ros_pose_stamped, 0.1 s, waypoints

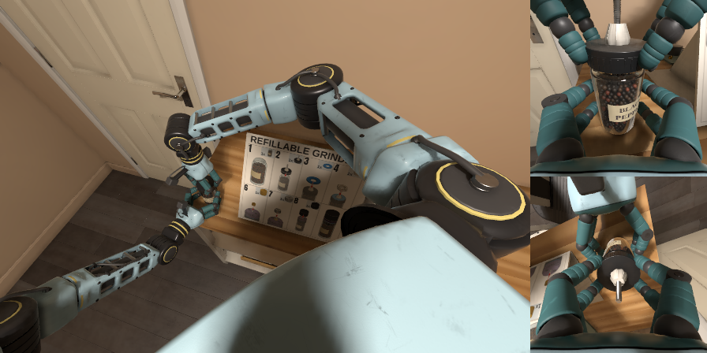R 497 -77 996, 0 0 -100, 95 32 0, 38, tips 19 -27 130, 19 27 130, -19 28 130, -19 -28 130. L 495 -75 929, 47 -86 -18, -88 -48 -1, 49, tips 19 31 130, 19 -34 131, -19 -34 131, -19 32 131. Base. Head -35 57. Camera 110 -40 1555, 45 -31 -84, -57 -82 0
right_pose: {position: {x: 0.4970, y: -0.0766, z: 0.9962}, orientation: {x: 0.585, y: 0.811, z: 0.001, w: 0.001}}
right_gripper: {position: 0.0380}
right_thumb: {thumb_x: 0.0194, thumb_y: -0.0268, thumb_z: 0.1299}
right_index: {index_x: 0.0186, index_y: 0.0274, index_z: 0.1303}
right_middle: {middle_x: -0.0186, middle_y: 0.0283, middle_z: 0.1304}
right_ring: {ring_x: -0.0186, ring_y: -0.0281, ring_z: 0.1304}
left_pose: {position: {x: 0.4948, y: -0.0753, z: 0.9290}, orientation: {x: 0.659, y: -0.392, z: 0.553, w: 0.326}}
left_gripper: {position: 0.0491}
left_thumb: {thumb_x: 0.0189, thumb_y: 0.0314, thumb_z: 0.1303}
left_index: {index_x: 0.0186, index_y: -0.0339, index_z: 0.1309}
left_middle: {middle_x: -0.0186, middle_y: -0.0344, middle_z: 0.1309}
left_ring: {ring_x: -0.0186, ring_y: 0.0323, ring_z: 0.1308}
base: {forward: 0.0000, left: 0.0000, turn_left: 0.000}
head: {pan: -0.605, tilt: 0.992}

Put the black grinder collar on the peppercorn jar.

right_pose: {position: {x: 0.4970, y: -0.0773, z: 0.9936}, orientation: {x: 0.874, y: 0.487, z: -0.001, w: -0.002}}
right_gripper: {position: 0.0237}
right_thumb: {thumb_x: 0.0182, thumb_y: 0.0037, thumb_z: 0.1177}
right_index: {index_x: 0.0216, index_y: -0.0191, index_z: 0.1016}
right_middle: {middle_x: -0.0156, middle_y: -0.0192, middle_z: 0.1018}
right_ring: {ring_x: -0.0156, ring_y: 0.0192, ring_z: 0.1024}
left_pose: {position: {x: 0.4949, y: -0.0757, z: 0.9272}, orientation: {x: 0.656, y: -0.393, z: 0.556, w: 0.326}}
left_gripper: {position: 0.0345}
left_thumb: {thumb_x: 0.0186, thumb_y: -0.0010, thumb_z: 0.1173}
left_index: {index_x: 0.0186, index_y: 0.0173, index_z: 0.1041}
left_middle: {middle_x: -0.0186, middle_y: 0.0177, middle_z: 0.1041}
left_ring: {ring_x: -0.0186, ring_y: -0.0170, ring_z: 0.1044}
base: {forward: 0.0000, left: -0.0004, turn_left: 0.001}
head: {pan: -0.603, tilt: 0.991}
